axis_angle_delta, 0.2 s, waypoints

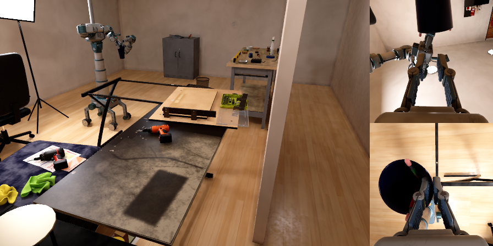R 457 -185 220, 42 10 -90, 0 -99 -11, 5. L 441 -35 272, 1 -100 -6, 99 0 17, 21. Base. Camera 2189 -2829 654, -30 86 -42, 95 33 0

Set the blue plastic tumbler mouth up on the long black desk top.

right position: 0.0 -0.6 -0.1; rotation: 0.99 0.11 0.04 0.5; gripper: 0.0
left position: 0.1 -0.6 0.0; rotation: 0.87 0.43 0.24 0.2
base: 0.0 -4.5 0.0
